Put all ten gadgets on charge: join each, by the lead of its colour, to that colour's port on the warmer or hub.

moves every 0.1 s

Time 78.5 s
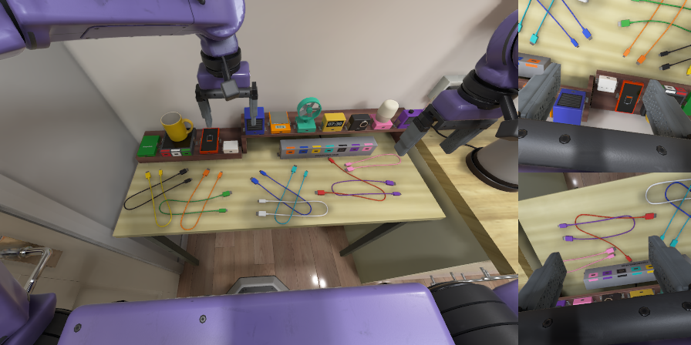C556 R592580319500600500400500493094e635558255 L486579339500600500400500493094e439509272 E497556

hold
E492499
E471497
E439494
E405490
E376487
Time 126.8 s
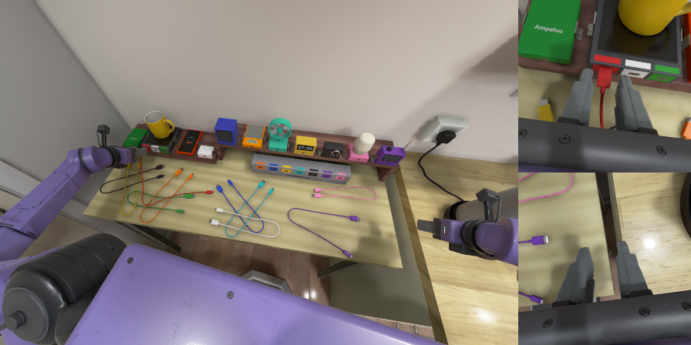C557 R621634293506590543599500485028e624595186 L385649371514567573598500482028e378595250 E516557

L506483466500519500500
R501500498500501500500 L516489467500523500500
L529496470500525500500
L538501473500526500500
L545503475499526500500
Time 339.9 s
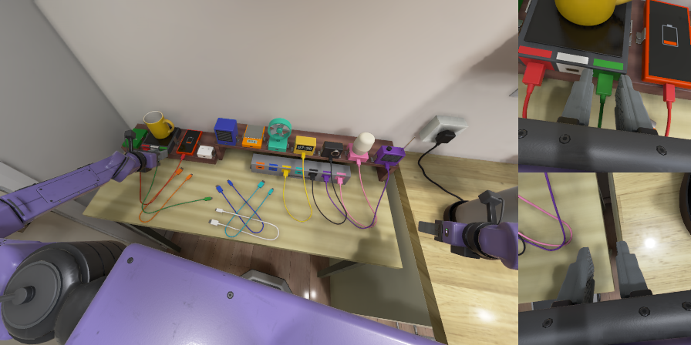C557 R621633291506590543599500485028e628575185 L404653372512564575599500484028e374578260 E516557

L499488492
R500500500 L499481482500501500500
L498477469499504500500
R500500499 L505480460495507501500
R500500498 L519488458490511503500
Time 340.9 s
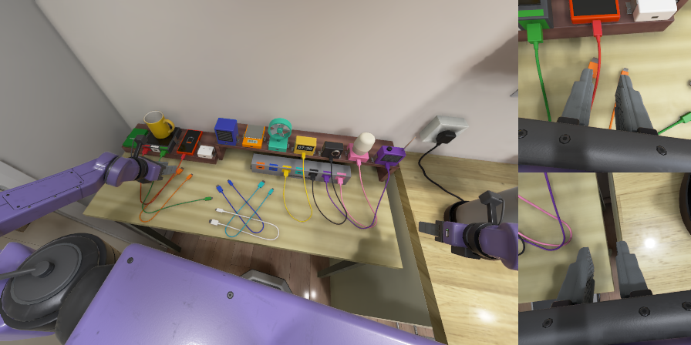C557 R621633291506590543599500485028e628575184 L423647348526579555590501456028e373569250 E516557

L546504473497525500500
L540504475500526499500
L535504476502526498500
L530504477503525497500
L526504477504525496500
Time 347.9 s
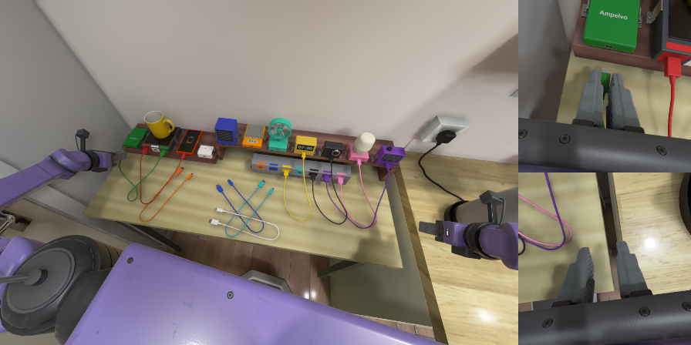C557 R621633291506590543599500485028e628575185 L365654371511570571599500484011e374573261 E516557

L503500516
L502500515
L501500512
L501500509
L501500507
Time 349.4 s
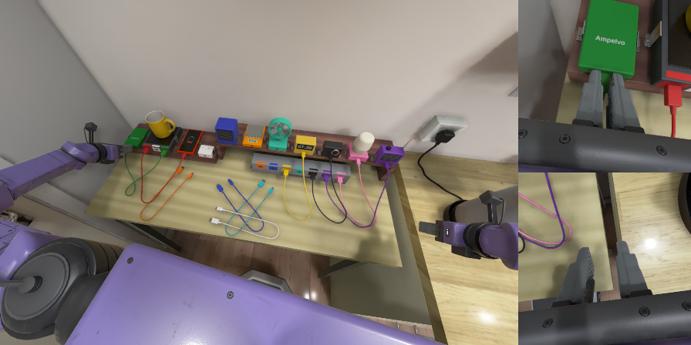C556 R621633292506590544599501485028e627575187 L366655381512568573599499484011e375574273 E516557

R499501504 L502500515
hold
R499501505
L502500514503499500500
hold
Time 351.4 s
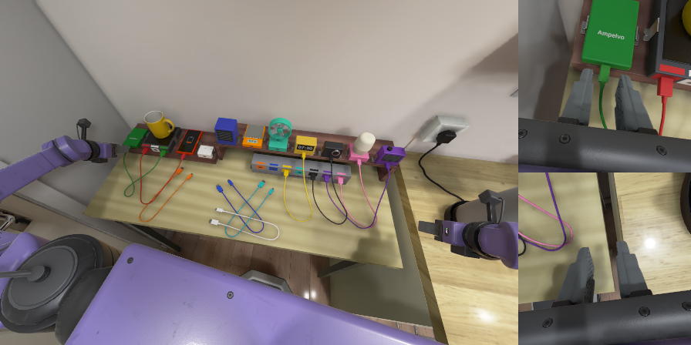C557 R621633291506590543599500485028e628575185 L365650374509575565599499488028e374571264 E516557

R501500498 L517489467485484501500
L534495469486481501500
L548499471489479500500
L558501473491478500500
L562502474493477499500e500496502
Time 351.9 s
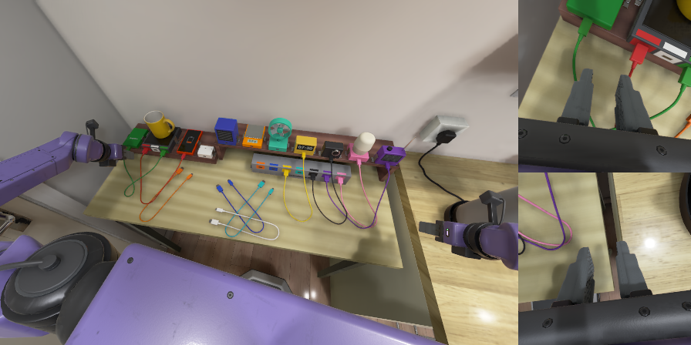C557 R621633291506590543599500485028e628575184 L379647361493586551599500513028e373566257 E516557

L563502474494478499500e501497510
L563502473496478499500
L562502471498478499500
L562501470500478500500
L562500469501478500500
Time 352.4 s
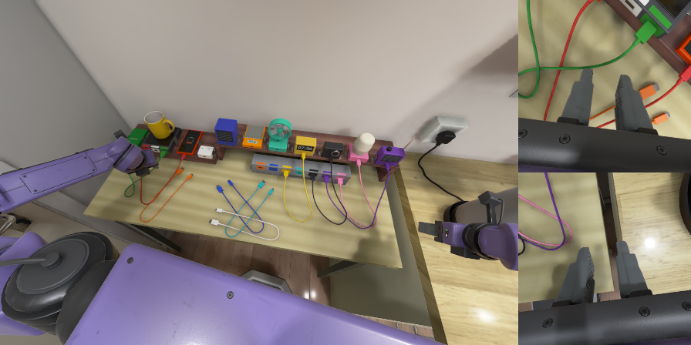C557 R621634291506590543599500485028e628575184 L404648350480589542590500543028e374567262 E516557

L562499469502479501500
L561500469502479502500
L560500468503479502500
L559501466503478503500
L558501463504478504500
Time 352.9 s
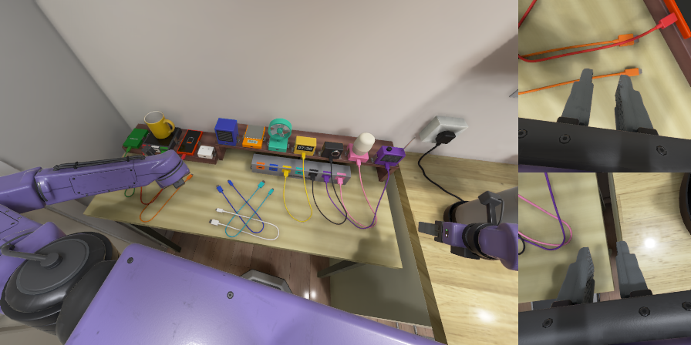C557 R621634291506590543599500485028e628575184 L430648338466586537574500568028e378573280 E516557

L555502460504479505500e541529564
L553503458505479507500
L551505455505479508500
L551505453506479509500
L550506452505479510500e589509562
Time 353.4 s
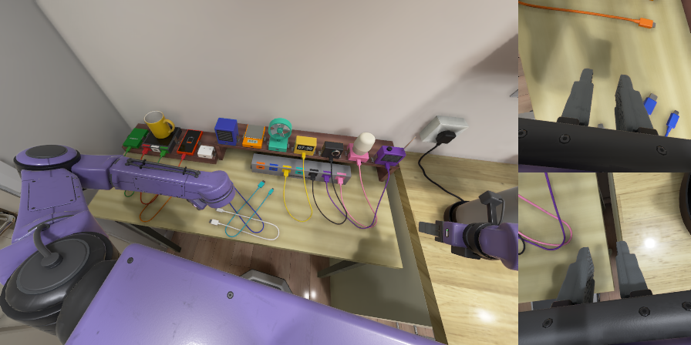C557 R621633291506590543599500485028e628575184 L452649321448580531551500586028e399583307 E516557

L548506452505479511500e596502553
L542506458504481510500e588500538
R500500500 L534507465503484509520e573502523
L523509476501488506500e549507510
L513511485500492503500e528509503
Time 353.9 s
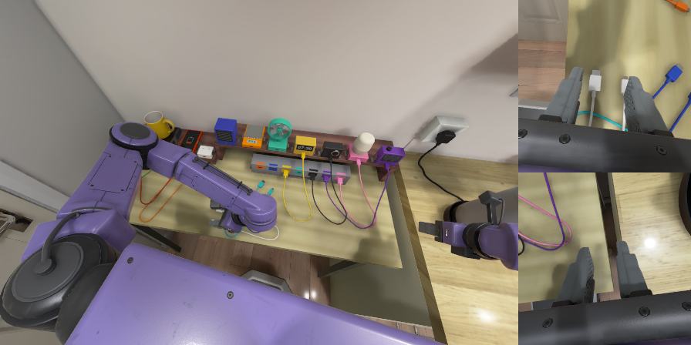C557 R621634291506590543599500485028e627575185 L468652305432570521528499596048e432585323 E516557

L505510493e512507500
L501508498e505502500
L500504499499499500500e501501500
hold
hold
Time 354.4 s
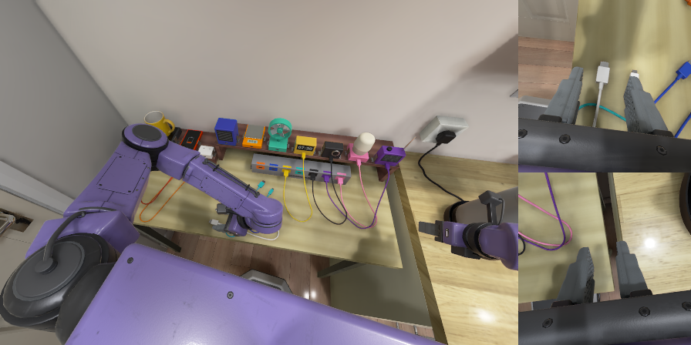C557 R621633291506590543599500485028e628575184 L470655303430570517524500597048e436586323 E516557

hold
hold
hold
L495504502500500500493
L491508503500501500500e494497500
L486513503e492498499
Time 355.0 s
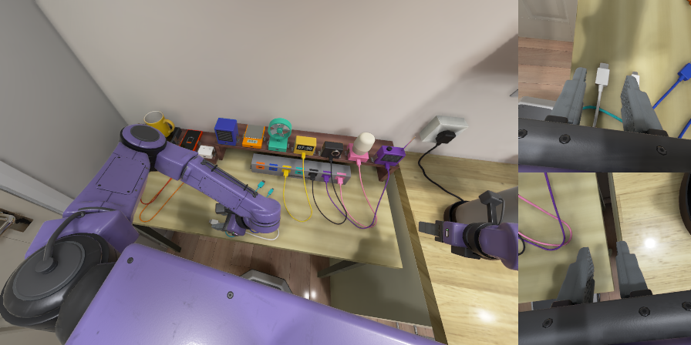C557 R621633291506590543599500485028e628575185 L468657304430570517525501597041e434587322 E516557

L485516503e492498499
L488518502501501500500
L492518502
L496515501
L499511501
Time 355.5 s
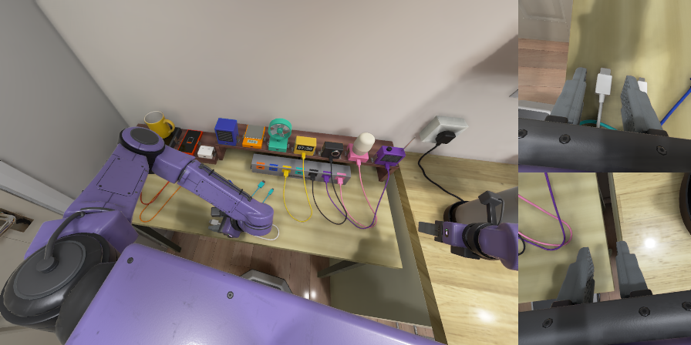C557 R621634291506590543599500485028e628575185 L464664304430569519526500597041e433588322 E516557

L500507500
hold
hold
L500501500
L500501500500500500460
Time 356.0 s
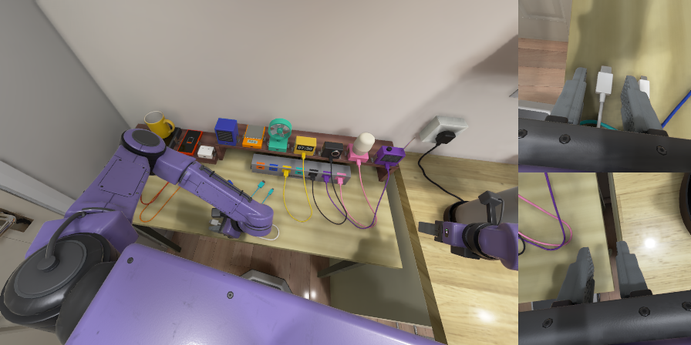C557 R621634291506590543599500485028e628575185 L464665304430569519526500597036e433589322 E516557

hold
L500501501500500499500
hold
hold
hold
L500492501
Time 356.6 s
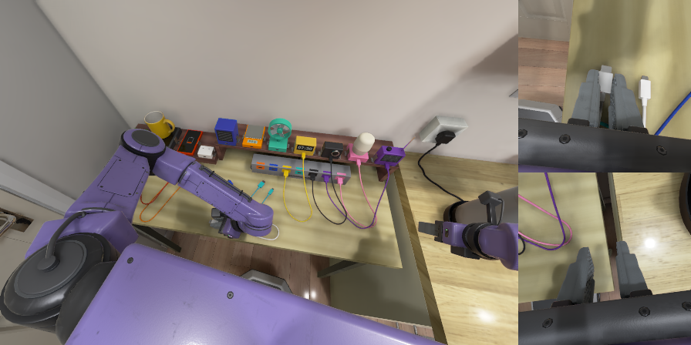C557 R621634291506590543599500485028e628575185 L464665304431570518525500597016e432589322 E516557

L500482502500501500500
L501467504500502500500
L502455507500504500500e502459508
L504444510500506500500e503446508
Re500501500 L505437514500508501500e504437506
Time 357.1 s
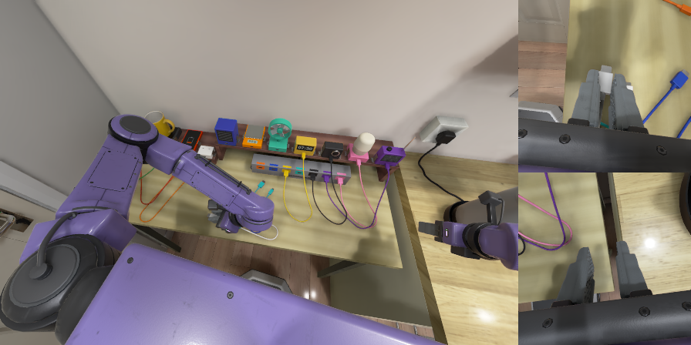C557 R621633291506590543599500485028e628575185 L465652306432570521530499596016e432578324 E516557

L506434515500509501500e500436501
L506433517500510501500e499433495
L506432517500512501500e495435490
L506432518500514501500e492436484
L507434519500517501500
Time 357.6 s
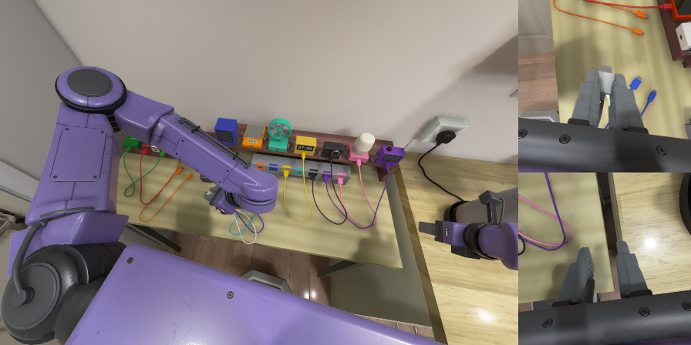C557 R621633291506590543599500485028e628575184 L468625313436570531544500590016e431551322 E516557

L507436520500520501500
L508441520500522501500
L507446519501524500500
L507451518501524500500
L507453518501524500500
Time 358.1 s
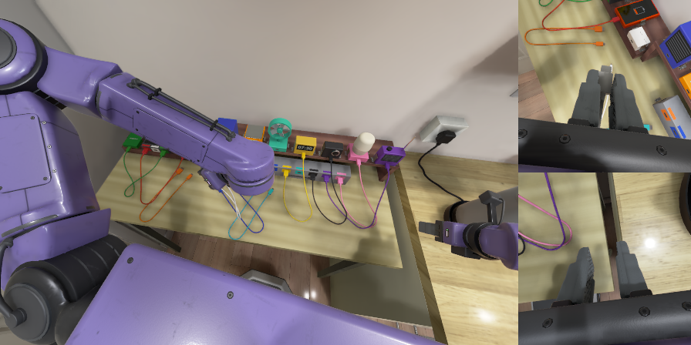C557 R621633291506590543599500485028e628576184 L471601321449570549569500572016e422533311 E516557

L507454518500524501500
L508454518500525500500
L508454517500525500500
L508454517501524500500
L507454517501524500500
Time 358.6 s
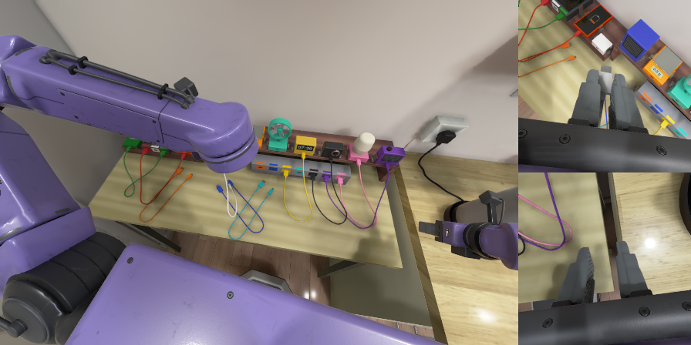C557 R621633291506590543599500485028e628576184 L474582328468570564590500544016e409529301 E516557

L508454517501524500500
L508454517500524500500e472514487
L508454517501524500500
L507454517500524500500
L507455516501524500500
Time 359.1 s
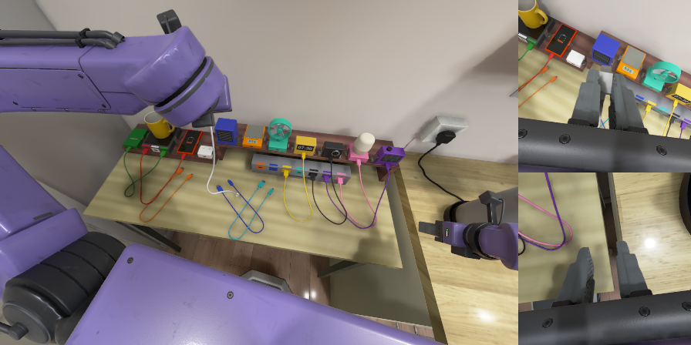C557 R621633291506590543599500485028e628576184 L477563335491570571599500512016e398533295 E516557

L506459514501522500500
L506466511501518500500
L504475508500513500500
L503482506500509500500
L502489504500506500500
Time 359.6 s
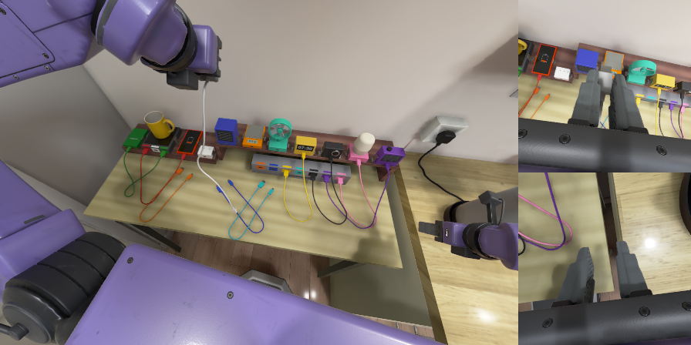C557 R621633291506590543599500485028e628575184 L479550340509570571599500488016e394536292 E516557

hold
hold
hold
hold
hold
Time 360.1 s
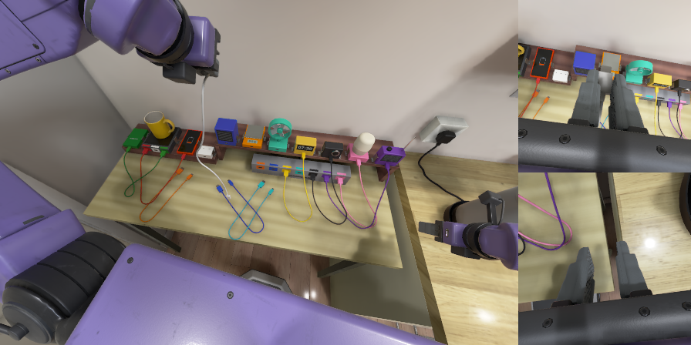C557 R621633291506590543599500485028e628575184 L479549340511570571599500485016e394536292 E516557

hold
hold
hold
hold
hold
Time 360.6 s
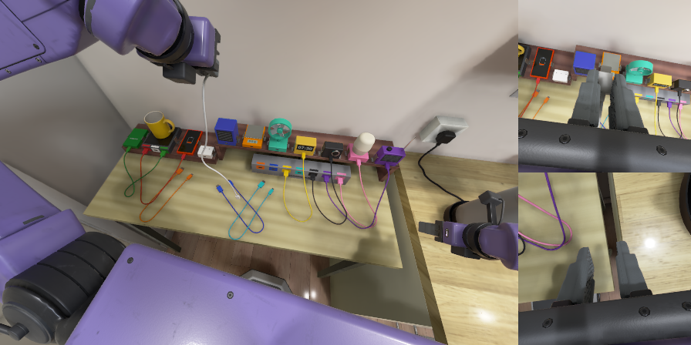C557 R621633291506590543599500485028e628575184 L479549340511570571599500485016e394536292 E516557

hold
hold
hold
hold
hold
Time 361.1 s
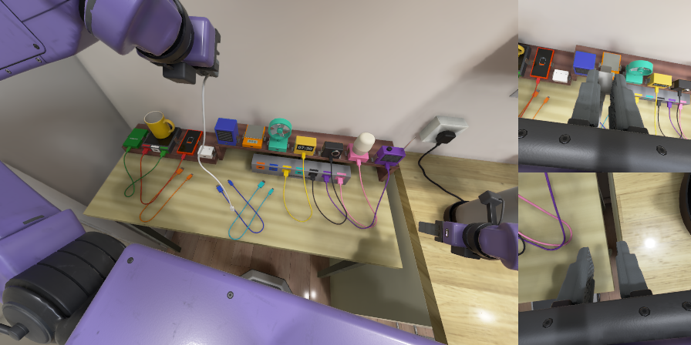C557 R621633291506590543599500485028e628575184 L479549340511570571599500485016e394536292 E516557

hold
hold
hold
hold
hold
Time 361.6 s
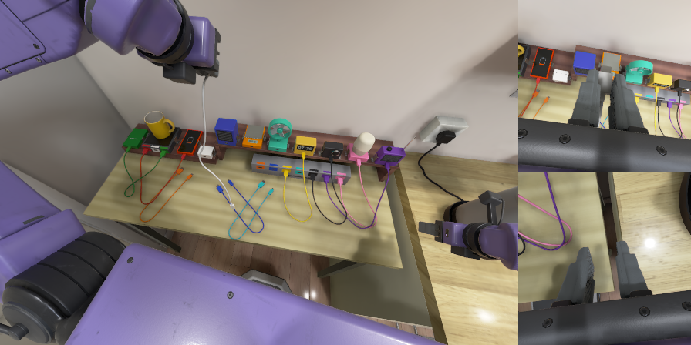C557 R621633291506590543599500485028e628575184 L479549340511570571599500485016e394536292 E516557

hold
hold
hold
hold
hold
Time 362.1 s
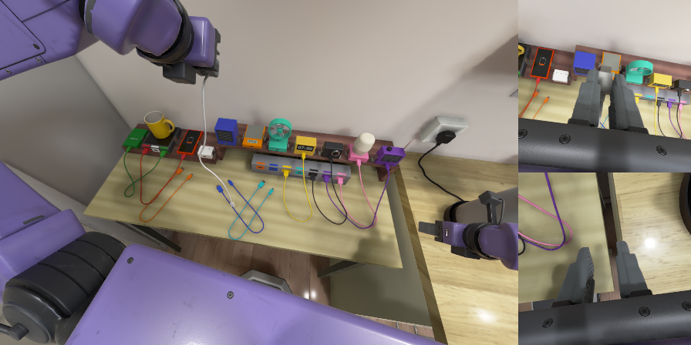C557 R621633291506590543599500485028e628575184 L479549340511570571599500485016e394536292 E516557

hold
hold
hold
hold
hold
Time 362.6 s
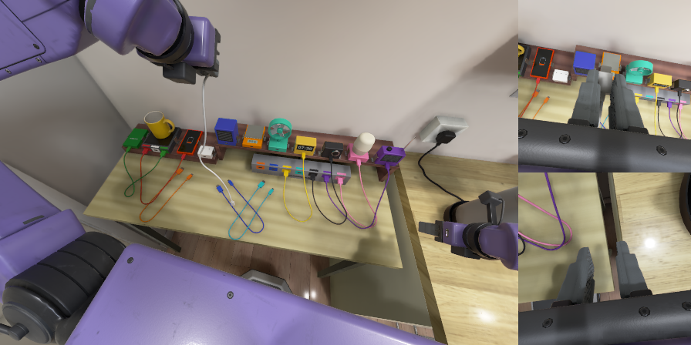C557 R621633291506590543599500485028e628575184 L479549340511570571599500485016e394536292 E516557

hold
hold
hold
hold
hold
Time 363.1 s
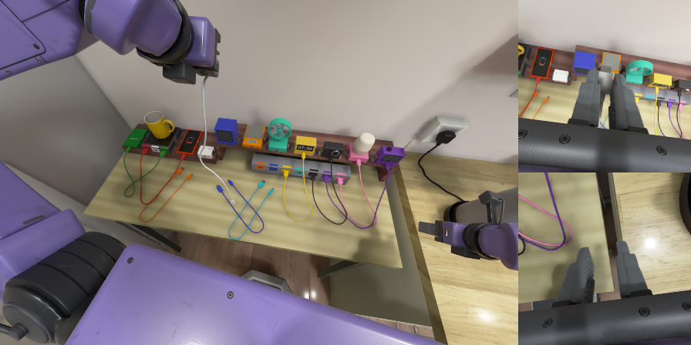C557 R621633291506590543599500485028e628575184 L479549340511570571599500485016e394536292 E516557

hold
hold
hold
hold
L499500501
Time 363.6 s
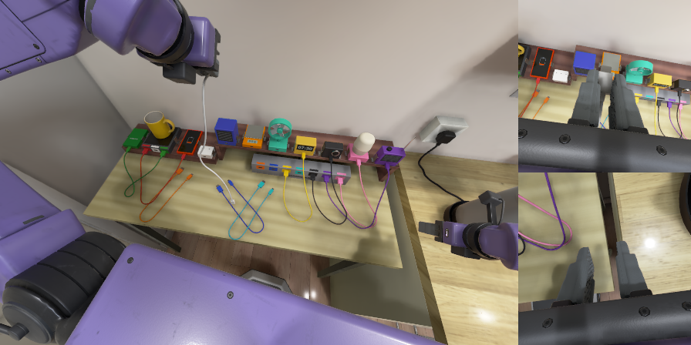C557 R621633291506590543599500485028e628575184 L479549340511570571599500485016e394536292 E516557

L491500503
L481501506
L467502511
L455504515
L444507518499500500500
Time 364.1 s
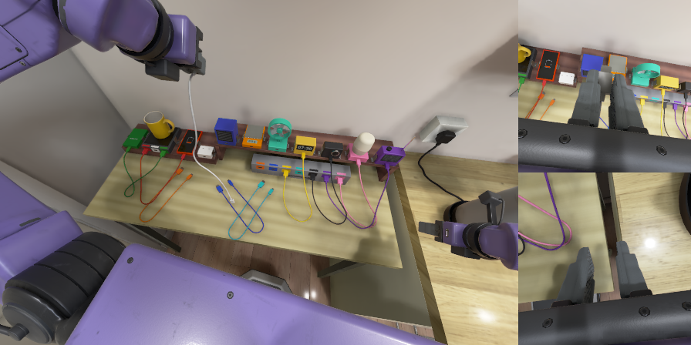C557 R621633291506590543599500485028e628576185 L471549343511570571599500485016e388543289 E516557

L438511520497500501500
L437520521493500501500
L440530521488500502500
L449541520482500503500
L457549518478499504500
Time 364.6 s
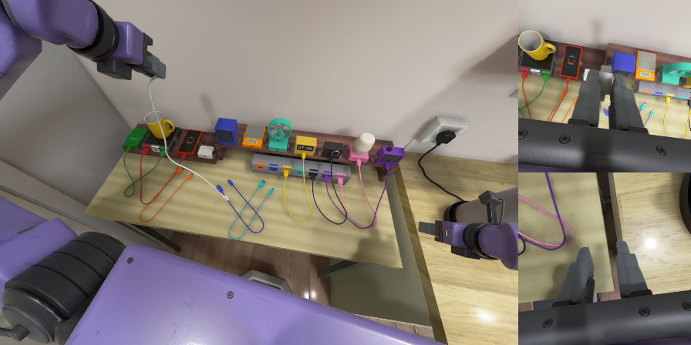C557 R621633291506590543599500485028e628576185 L447558351511577562599499484016e379559280 E516557

L464554516476499505500
L468558513476499505500
L468560511479500504500
L467562510483500503500
L465563509488500502500
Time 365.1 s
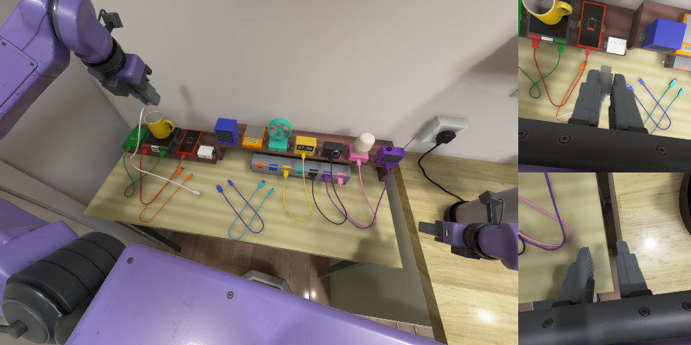C557 R621633291506590543599500485028e628576184 L432581357506593535599500485016e378564280 E516557

L465563508493500501500
L464563506
L465563505
L465562504502500500500
L465562504504500500500
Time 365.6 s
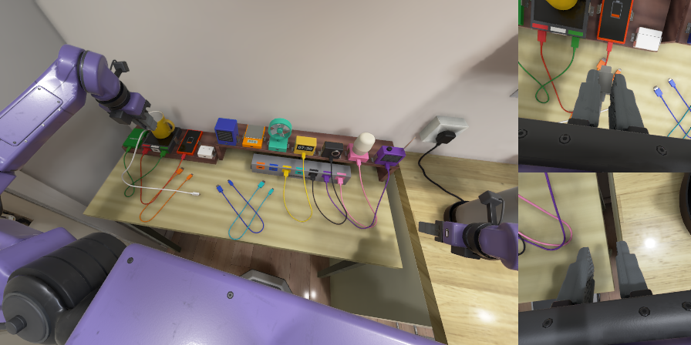C557 R621633291506590543599500485028e628575184 L418607360505595530599499484016e376575272 E516557

L464561503509500499500
L464561502514500498500e499536455
L465558500519500497500
L467554498523500497500
L469551498525500496500
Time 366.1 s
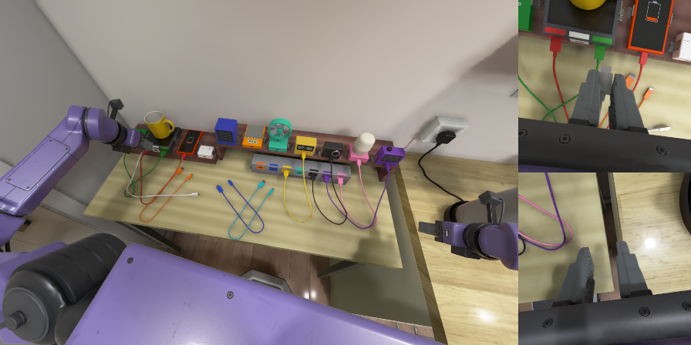C557 R621633291506590543599500485028e628576184 L404632360508588547599500484016e376590254 E516557

L471550499525500496500
L476546502522499496500
L482540506517499497500
L490530509511499499500
L496521511506500500500
